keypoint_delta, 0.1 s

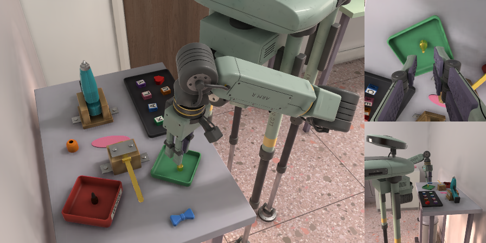R -2 607 540, -12 99 10, -68 -1 -73, 24. Base. Camera 1696, 0 69 72, 100 -1 0

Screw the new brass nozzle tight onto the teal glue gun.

R504508501499499503499500503 B500500500
